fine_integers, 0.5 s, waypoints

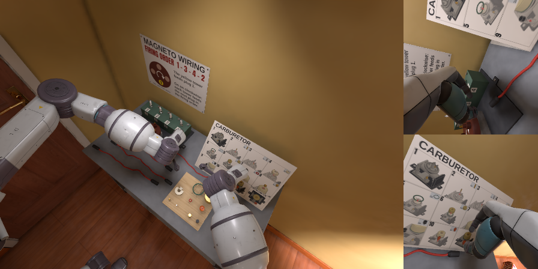R 815 -181 143, 12 -6 -99, 97 -21 13, 15, tips 21 33 153, 23 83 155, 9 54 93. L 767 213 108, 1 64 -77, -100 -3 -4, 14, tips 21 -34 153, 23 -82 155, 9 -55 93. Base. Camera 454 -230 953, 45 34 -83, 68 -73 8
81516,-18065,14344,23545,18974,855,1513,2110,3311,15299,2296,8316,15511,874,5413,9310,76730,21329,10830,-18539,17641,6278,1371,2149,-3410,15322,2325,-8174,15532,870,-5467,9298,0,0,0

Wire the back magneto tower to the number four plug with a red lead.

81489,-18029,14372,23540,18970,860,1429,2109,3361,15315,2307,8299,15548,872,5457,9277,76594,21415,8517,-18317,17769,6198,1374,2154,-3381,15326,2293,-8105,15544,864,-5399,9247,0,5,2
